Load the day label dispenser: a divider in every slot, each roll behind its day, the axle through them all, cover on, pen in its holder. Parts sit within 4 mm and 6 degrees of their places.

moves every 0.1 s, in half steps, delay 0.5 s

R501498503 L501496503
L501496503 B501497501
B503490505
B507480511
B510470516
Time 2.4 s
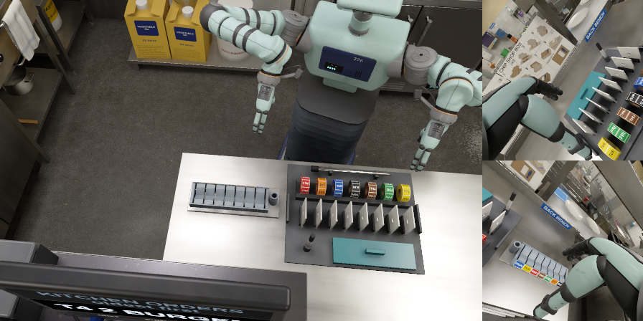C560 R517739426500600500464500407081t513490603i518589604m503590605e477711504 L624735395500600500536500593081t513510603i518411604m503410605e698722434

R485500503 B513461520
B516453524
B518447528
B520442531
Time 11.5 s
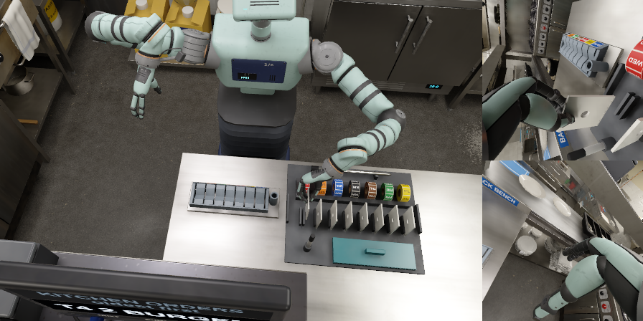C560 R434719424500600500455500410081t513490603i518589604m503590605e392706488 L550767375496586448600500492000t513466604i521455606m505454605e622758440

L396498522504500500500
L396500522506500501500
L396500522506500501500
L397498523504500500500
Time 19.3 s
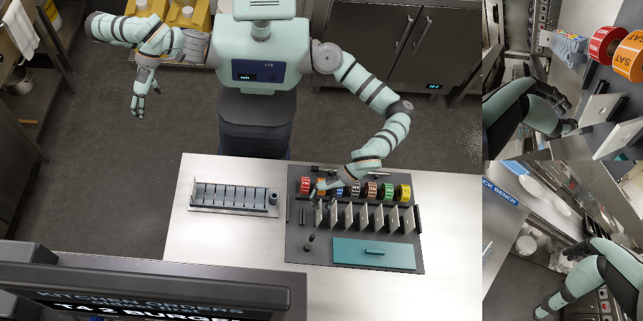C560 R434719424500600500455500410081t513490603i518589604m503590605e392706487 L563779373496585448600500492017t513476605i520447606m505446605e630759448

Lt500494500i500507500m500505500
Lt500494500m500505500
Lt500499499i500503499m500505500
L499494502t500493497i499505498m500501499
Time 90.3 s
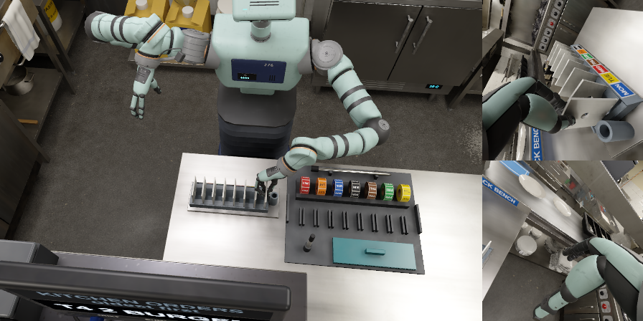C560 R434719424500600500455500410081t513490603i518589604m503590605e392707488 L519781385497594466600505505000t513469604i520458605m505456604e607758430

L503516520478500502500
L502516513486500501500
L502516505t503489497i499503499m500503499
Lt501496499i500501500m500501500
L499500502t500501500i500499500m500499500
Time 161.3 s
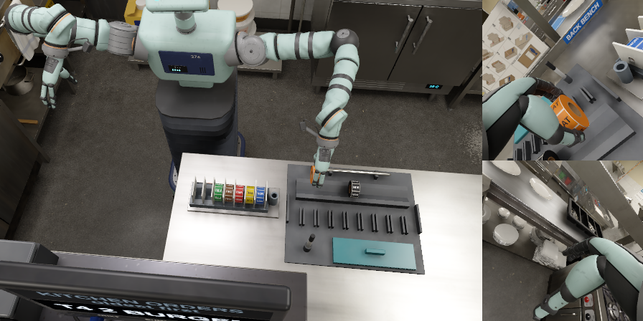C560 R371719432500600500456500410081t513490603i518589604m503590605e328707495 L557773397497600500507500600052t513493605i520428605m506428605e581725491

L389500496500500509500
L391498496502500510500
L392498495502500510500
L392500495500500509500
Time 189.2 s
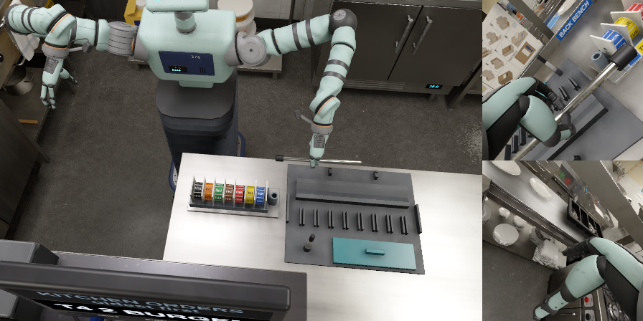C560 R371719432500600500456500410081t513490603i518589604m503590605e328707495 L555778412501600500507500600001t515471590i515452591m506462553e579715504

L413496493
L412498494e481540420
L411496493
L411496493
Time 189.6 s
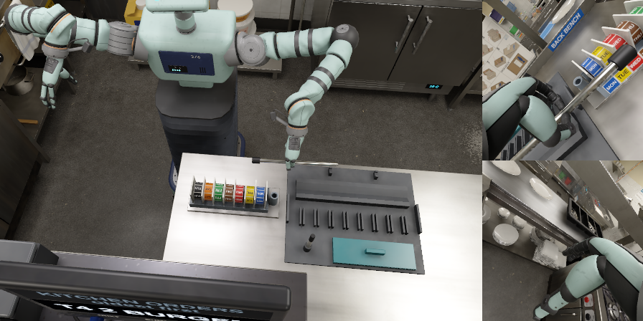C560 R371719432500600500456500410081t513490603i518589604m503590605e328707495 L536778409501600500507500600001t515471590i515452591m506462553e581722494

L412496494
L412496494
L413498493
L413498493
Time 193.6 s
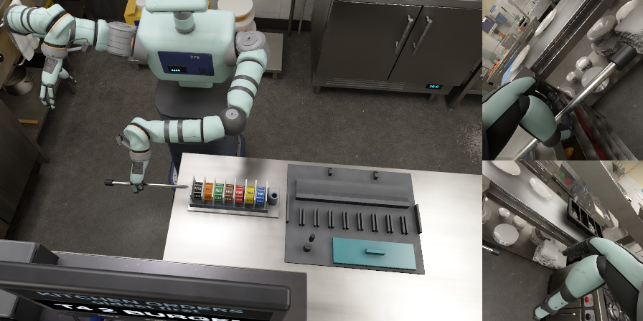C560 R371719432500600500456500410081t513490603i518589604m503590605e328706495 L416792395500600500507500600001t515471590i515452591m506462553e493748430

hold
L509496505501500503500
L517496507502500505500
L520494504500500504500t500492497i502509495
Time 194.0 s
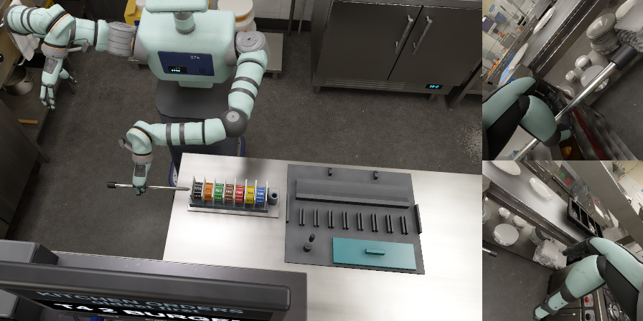C560 R371719432500600500456500410081t513490603i518589604m503590605e328706495 L417796395500600500507500600001t515471590i515452591m506462553e494750430

L520494501
L518496500
L515496501
L511496501
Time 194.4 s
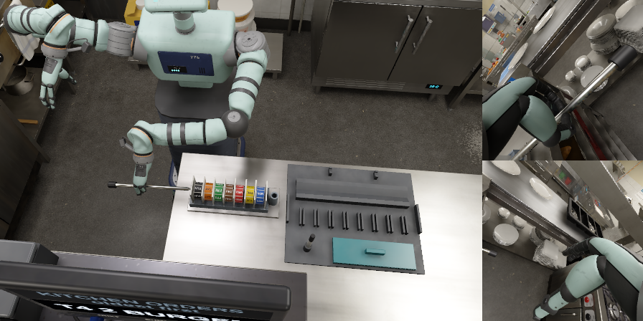C560 R371719432500600500456500410081t513490603i518589604m503590605e328706495 L418796395499600500507500600001t515471590i515452591m506462553e494750430

hold
L504498502
hold
hold
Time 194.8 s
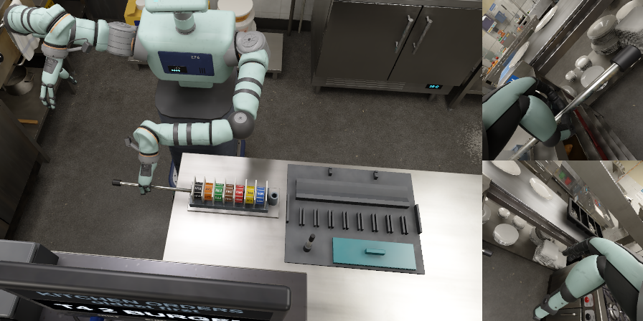C560 R371719432500600500456500410081t513490603i518589604m503590605e328706495 L421796395498600500507500600001t515471590i516452591m506462553e499751429

hold
hold
L501496503
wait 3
L517496502
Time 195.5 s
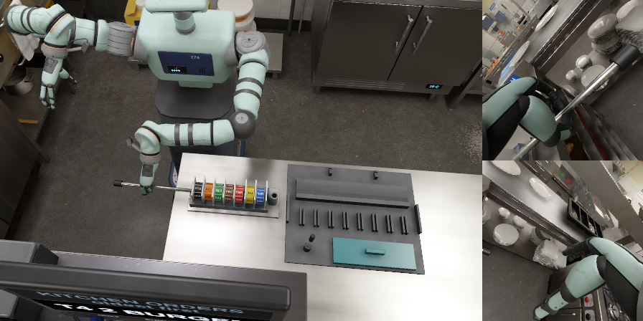C560 R371719432500600500456500410081t513490603i518589604m503590605e328707495 L423796395498600500507500600001t515471590i516452591m506462553e500751429

L534496500
L546496499
L550496499
L551496498
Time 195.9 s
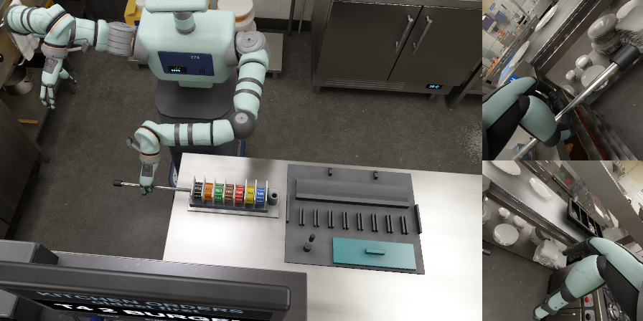C560 R371719432500600500456500410081t513490603i518589604m503590605e328707495 L423796395498600500507500600001t515471590i516452591m506462553e500751429

L554496497
L556496498
L556496498
L556496498
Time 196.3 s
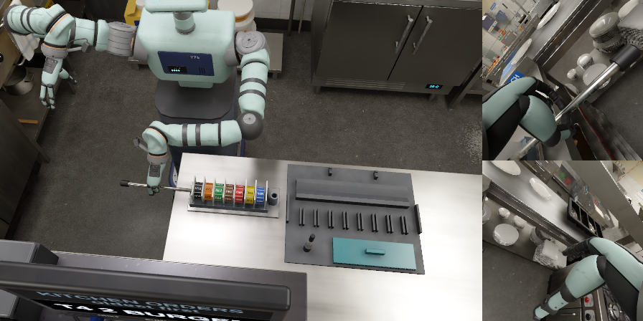C560 R371719432500600500456500410081t513490603i518589604m503590605e328706495 L430796395497600500507500600001t515471590i516452591m506462553e506751429

L556496498
L554498497t502492496
L547496498
L530496500
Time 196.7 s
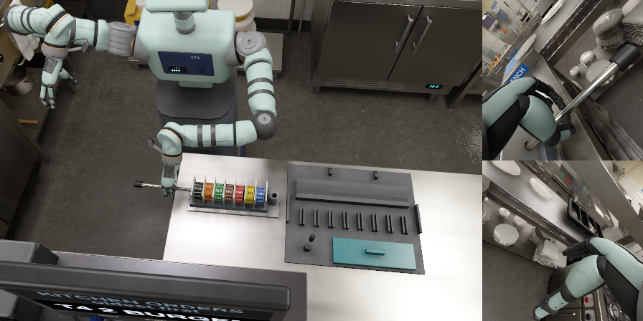C560 R371719432500600500456500410081t513490603i518589604m503590605e328707495 L441796394497600500507500600001t515471590i516452591m506462553e517751429

hold
hold
hold
hold
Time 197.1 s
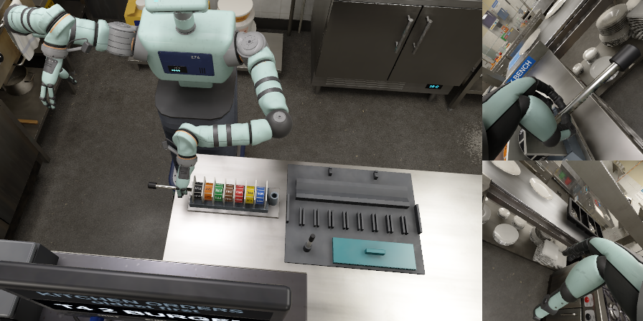C560 R371719432500600500456500410081t513490603i518589604m503590605e328707495 L453796393497600500507500600001t515471590i516452591m506462553e529751431

hold
hold
Lt500494497i500506496
Lt500498499i500502499
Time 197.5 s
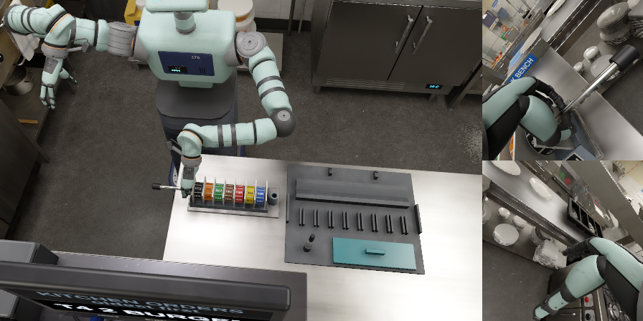C560 R371719432500600500456500410081t513490603i518589604m503590605e328707495 L455796393498600500507500600001t515471590i516452591m506462553e532751432

Lt500501500i501500500
Li500499500
Lt500502500i500498500
Lt500503500i500497500
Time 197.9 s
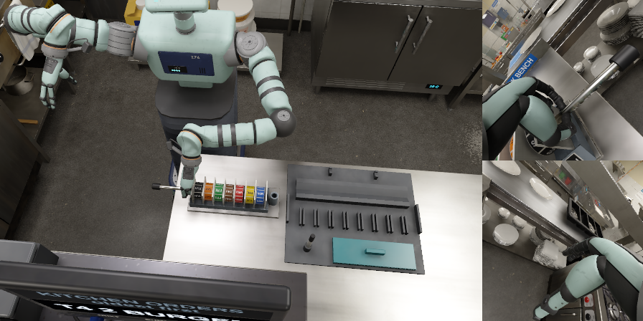C560 R371719432500600500456500410081t513490603i518589604m503590605e328707495 L455796393498600500507500600001t515471590i516452591m506462553e532751432

Lt500505501i500494500m500500502
Lt500503500i499494500m500500505
Lm500502506
Li499498500m500501506
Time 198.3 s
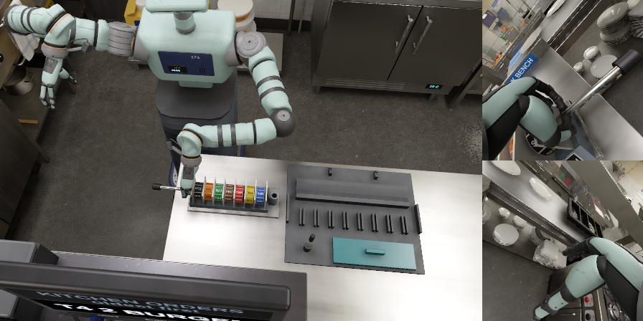C560 R371719432500600500456500410081t513490603i518589604m503590605e328707495 L455796393498600500507500600003t515472590i516452591m506462553e532751432

L501494503m500500505
L502476501t499501500i499500500
L499458502t500498500i500503500
L486458504t500495500i500505500
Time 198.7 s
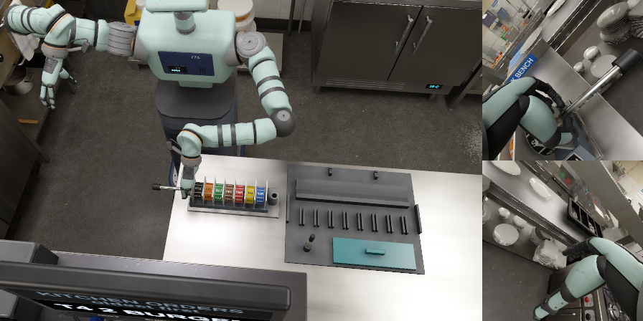C560 R371719432500600500456500410081t513490603i518589604m503590605e328707495 L455796393498600500507500600009t515476591i516446591m506463555e532751432

L470468505t500496500
L454482505t500497500i501505500
L445494505i501505500
L443498506499500497500t500499500i501505500
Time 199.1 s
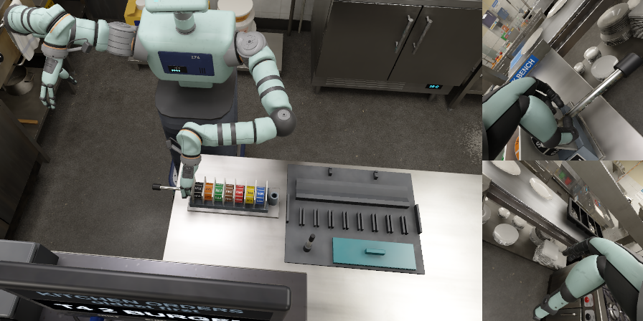C560 R371719432500600500456500410081t513490603i518589604m503590605e328707495 L455793393498600500507500600010t515477590i515444591m506463562e532750432

L442498508t500498500i500505500
L444498507t500497500i500505500
L446498508t500496500
L446496508t500496500
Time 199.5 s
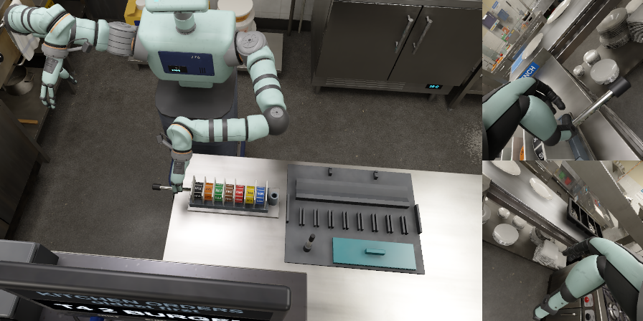C560 R371719432500600500456500410081t513490603i518589604m503590605e328707495 L447788393498600500507500600003t515472590i515450592m506463562e526746430

L449498507498500499500t500496500
L452506504t500496500
L459516505500500500500t500496500
L478534504t500498499i501503498
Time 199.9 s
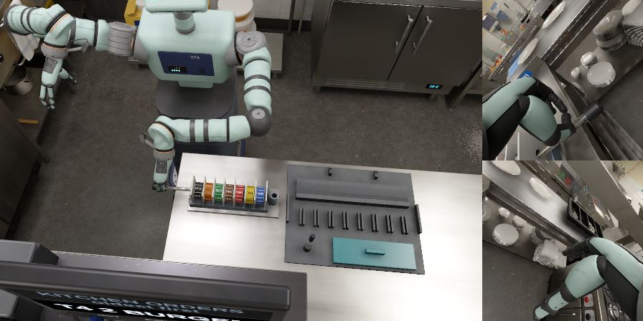C560 R371719432500600500456500410081t513490603i518589604m503590605e328707495 L434788394499600500507500600000t515470590i516456592m506463562e512745428

L498546504i501504498m500500498
L512532502m500500497
L522512501
L538502500m500500497
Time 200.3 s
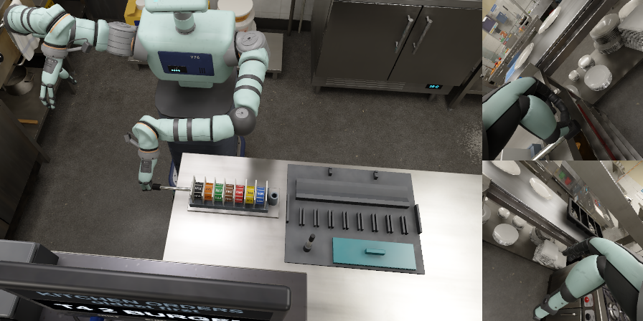C560 R371719432500600500456500410081t513490603i518589604m503590605e328706495 L423790395500600500507500600000t515466591i516457592m506463562e500745429

L553496499
L563496497
L566496494
L568496495i500502498
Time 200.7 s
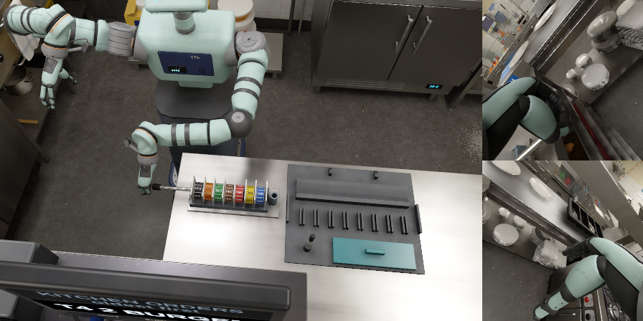C560 R371719432500600500456500410081t513490603i518589604m503590605e329706495 L421797395500600500507500600000t514466591i516458592m506463560e498750430

L567496497
L562496499t500498498
L556496498
L542496497t500499499
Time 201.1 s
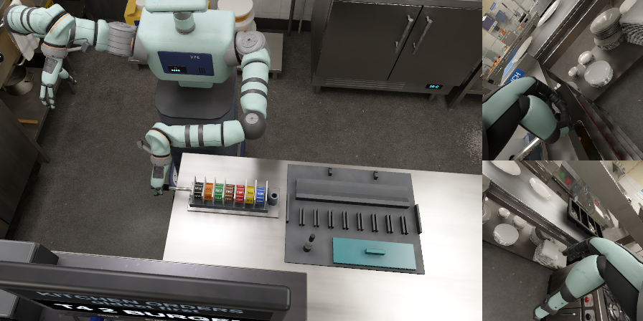C560 R371719432500600500456500410081t513490603i518589604m503590605e328706495 L433798394500600500507500600000t515467591i516458592m506463557e508750429

L528498499
L515498501
Li500501499
hold
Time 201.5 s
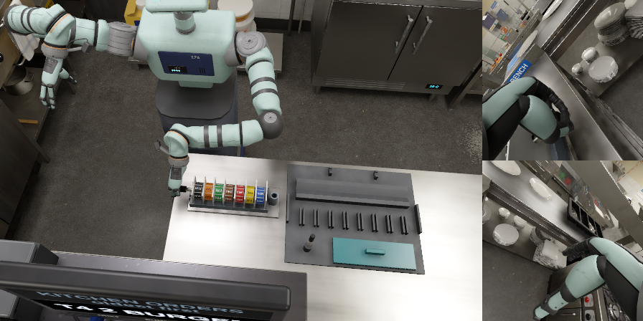C560 R371719432500600500456500410081t513490603i518589604m503590605e328707495 L446798393500600500507500600000t515467590i516458591m506463557e522750430

hold
hold
hold
L487490502
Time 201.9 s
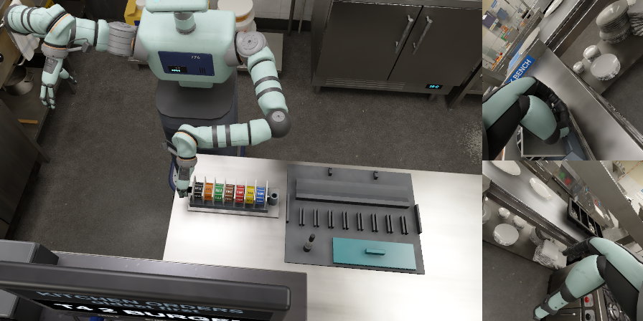C560 R371719432500600500456500410081t513490603i518589604m503590605e328707495 L452797393500600500507500600000t515467590i516458591m506463557e528750431

L473478504
L473450504
L479422505
L484406505
L489400503
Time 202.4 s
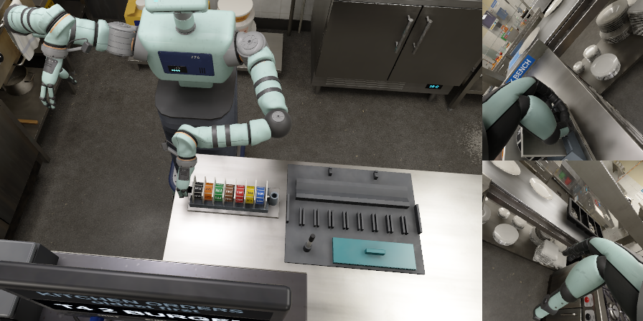C560 R371719432500600500456500410081t513490603i518589604m503590605e328707495 L452797393500600500507500600000t515467590i516457591m506463557e528750431

L494412503
L499432502
L502460501
hold
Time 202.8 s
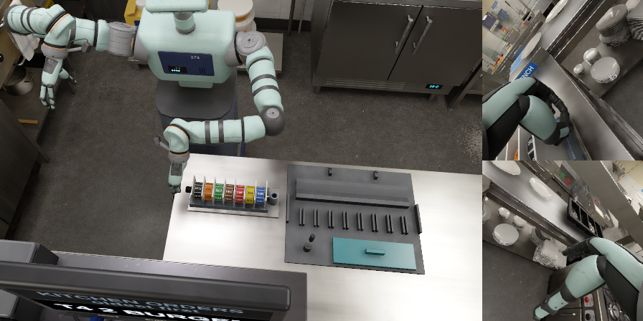C560 R371719432500600500456500410081t513490603i518589604m503590605e328707495 L447788393500600500507500600000t514467590i516457591m506463557e523744430

L504496502
hold
hold
hold
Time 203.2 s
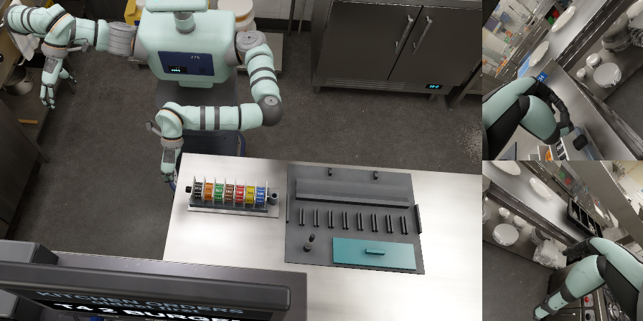C560 R371719432500600500456500410081t513490603i518589604m503590605e328707495 L445769393500600500507500600000t514467590i516457591m506463557e520732430

Li500502499 B502503500
B509513500
Lt500498499 B518526501
B524536501
B527541501
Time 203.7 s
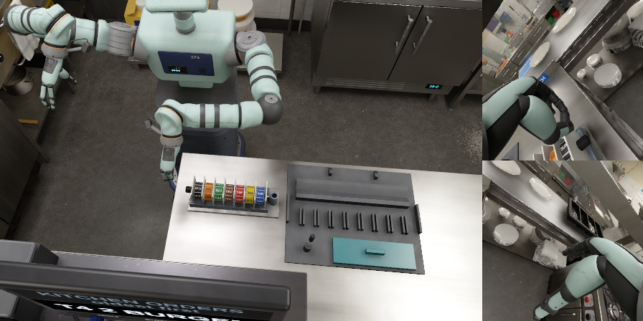C560 R371719432500600500456500410081t513490603i518589604m503590605e328707495 L445768393500600500507500600000t514467590i516457591m506463557e520731430

B527540501
B522533501
B514521501
hold
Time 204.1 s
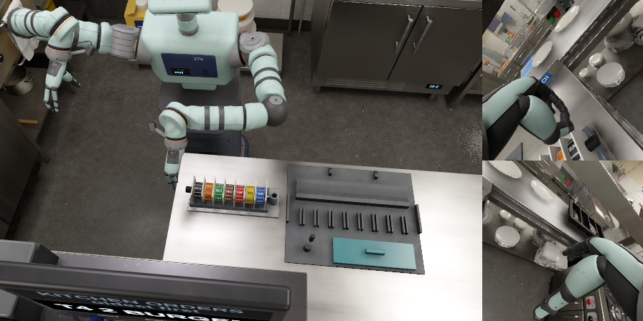C560 R377719427501600500456500410081t513490603i518589604m503590605e334706490 L451767389501600500507500600000t514467590i516457591m506463557e526732426

hold
hold
hold
hold
